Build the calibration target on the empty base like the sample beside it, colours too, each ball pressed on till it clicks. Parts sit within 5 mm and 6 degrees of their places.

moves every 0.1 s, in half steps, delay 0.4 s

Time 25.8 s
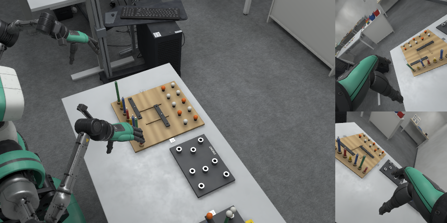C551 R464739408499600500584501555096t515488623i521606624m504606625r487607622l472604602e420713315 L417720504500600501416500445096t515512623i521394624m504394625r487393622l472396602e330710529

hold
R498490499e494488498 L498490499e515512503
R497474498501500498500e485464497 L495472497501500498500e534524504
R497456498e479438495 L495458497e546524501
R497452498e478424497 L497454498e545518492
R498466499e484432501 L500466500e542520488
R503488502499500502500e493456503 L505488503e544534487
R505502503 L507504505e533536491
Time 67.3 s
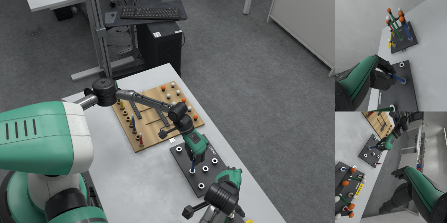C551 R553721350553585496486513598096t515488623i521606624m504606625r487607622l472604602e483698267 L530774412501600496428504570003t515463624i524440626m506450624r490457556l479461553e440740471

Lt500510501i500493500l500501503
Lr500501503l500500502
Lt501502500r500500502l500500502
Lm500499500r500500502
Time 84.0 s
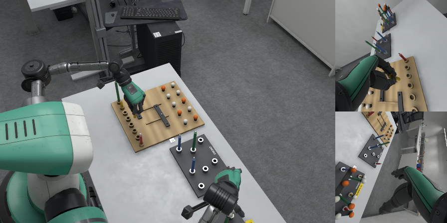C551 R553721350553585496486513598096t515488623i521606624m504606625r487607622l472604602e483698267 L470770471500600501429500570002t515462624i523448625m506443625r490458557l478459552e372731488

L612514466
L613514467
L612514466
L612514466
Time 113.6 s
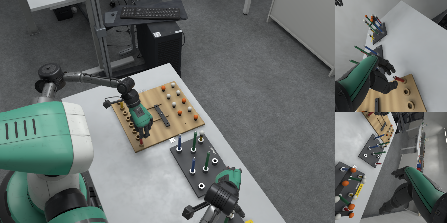C551 R553721350553585496486513598096t515488623i521606624m504606625r487607622l472604602e483698267 L475778447500600501442499582022t515472624i524436626m506434625r490460566l479461560e383737490

L500500500t500495500i500506499m500505500
Lt500495500m500505500
Lt500498499i499503499m500501499
Lt501493498i499503499m500503498r500500499l500500499
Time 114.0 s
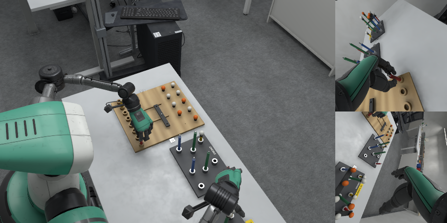C551 R553721350553585496486513598096t515488623i521606624m504606625r487607622l472604602e483698267 L475784447500600501442499582012t515468624i524442626m506440625r490460566l479461560e383739489

Lt501489496i498505498m500505497r500500497l500500497
Lt501488496i498506498m500506497
Lm500507497r500500497l501500497
Lr500500497l501499498
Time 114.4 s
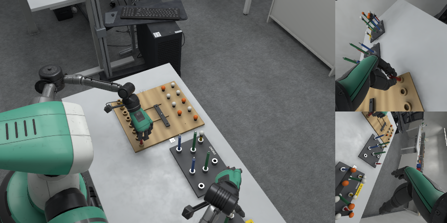C551 R553721350553585496486513598096t515488623i521606624m504606625r487607622l472604602e483698267 L475785447500600501442499582004t515465625i524448626m506444626r490460566l479461560e382739489

L500494500i499506498l501499498
L500486500r500500497l500500498
L500468500
L500450500i498504498r500499497l500500498
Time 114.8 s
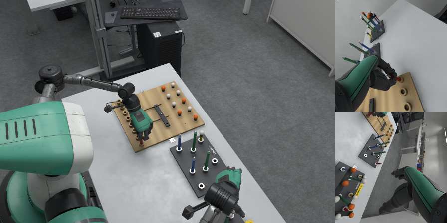C551 R553721350553585496486513598096t515488623i521606624m504606625r487607622l472604602e483698267 L475785447500600501442499582002t515463624i524449626m506444625r490460563l479461557e382739489

L501426498e508480503
L507414493500498500500
L530424475500494500500i499504499r499499498l500499498
L558448453499490502500
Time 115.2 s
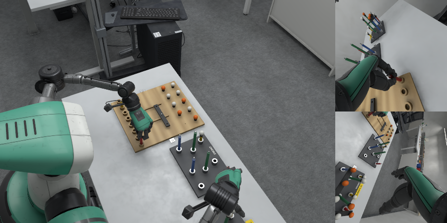C551 R553721350553585496486513598096t515488623i521606624m504606625r487607622l472604602e483698267 L475782447500600501442499582001t515463624i524451625m507444626r490460560l479460554e383738489

L578472435499488502500
L584490429500488500500i499502499m499508496r500499499l500499499
L586498426501486498500e603506482
L586498426500486497500e602500474
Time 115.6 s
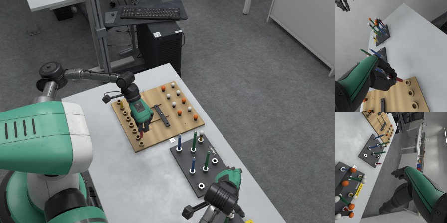C551 R553721350553585496486513598096t515488623i521606624m504606625r487607622l472604602e483697267 L476768446501600502441499581002t515463624i523450625m507443626r490459558l479460553e387735490

L586498426500486497500e599498467
L588498427498486499500e596496460
L588500427500486500500
L588498427501486498500
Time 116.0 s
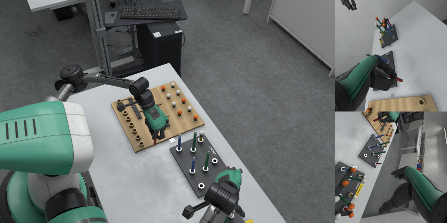C551 R554721350553585496486513598096t515488623i521606624m504606625r487607622l472604602e483697267 L491763434499600501435499576001t515463624i523451625m506443626r490458556l478458551e408738488

L586498426500486497500
L588498427500484497500
L587502429500484497500
L583510431500484497500e565486428
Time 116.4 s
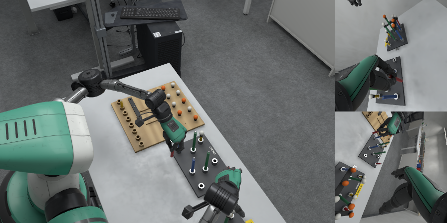C551 R553721350553585496486513598096t515488623i521606624m504606625r487607622l472604602e483698267 L511763417499600501427499568001t515463624i523451625m506443626r490458556l478458551e428737480

L564540447500488497500
L540568467
L518576488
L506560499
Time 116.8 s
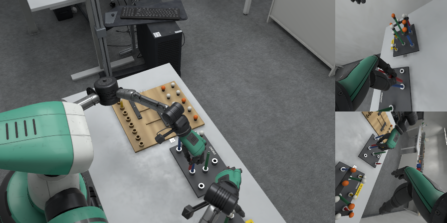C551 R553721350553585496486513598096t515488623i521606624m504606625r487607622l472604602e483697267 L526762404499600501421499561001t515463624i523451625m506443626r490458556l478458551e445735467

L499534502
L498512499501500498500
hold
hold
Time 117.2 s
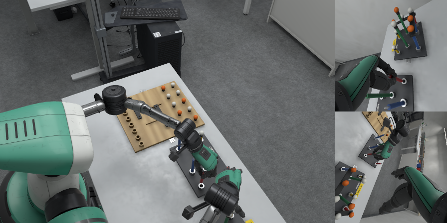C551 R553721349553585496486513598096t515488623i521606624m504606625r487607622l472604602e483697267 L538771395499600500417499556001t515463624i523451625m506443626r490458556l478458551e452738458

hold
L499500502497500498500
L497500500496500495500t500490497i500502500r500499500
L497502500496500495500
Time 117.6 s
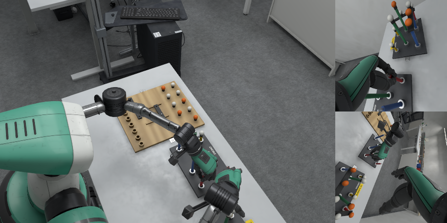C551 R553721350553585496486513598096t515488623i521606624m504606625r487607622l472604602e483697267 L538777395500600501417500556001t515463624i523451625m506443626r490458556l478458551e451740458

hold
L500506500m500509495
L500512500
L500522500
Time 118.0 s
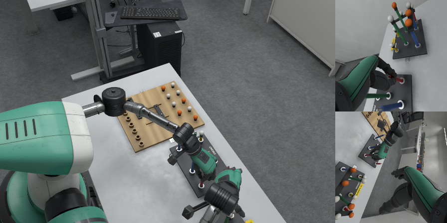C551 R553721350553585496486513598096t515488623i521606624m504606625r487607622l472604602e483697267 L538778395502600500417502556001t515463624i524450625m506443626r490458556l478458551e451741459

L498524499
L498522499
L498516499
L500510500
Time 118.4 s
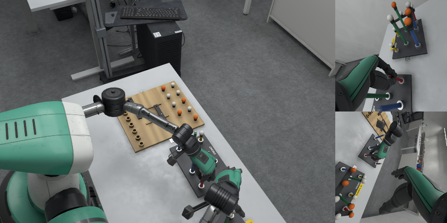C551 R553721350553585496486513598096t515488623i521606624m504606625r487607622l472604602e483697267 L538779395503600499417503556001t515463624i524451625m507443625r490457556l478458551e450742459

hold
hold
hold
hold
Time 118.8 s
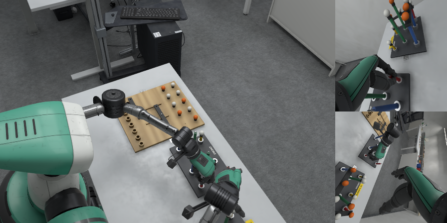C551 R553721350553585496486513598096t515488623i521606624m504606625r487607622l472604602e483697267 L538784394503600499417503556001t515463624i524451625m507443625r490457556l478458551e450744459

Lt500495499i500501500m499504498
Lt499500500i500501500m500501500
Lt500501500i500499500m500499500
Lt500502500i500498500m501498500
Li500497500m500498499
Lt500502499i500496500m500498499
Lt500508500i500486500m500492500r500501504l500501503
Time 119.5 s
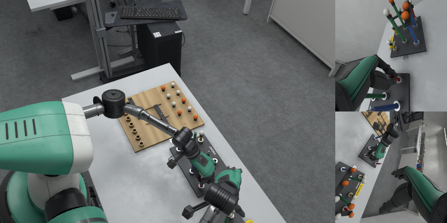C551 R553721350553585496486513598096t515488623i521606624m504606625r487607622l472604602e483697267 L538784395503600499417503556002t515463624i524450626m506443625r490457556l478458551e450744459

Lt500513500i500481500m500488500
Lt500510500m500491500r500502507l501502506
Lt500505500i499492500r500500504l500501503
Lr500499503l500500503
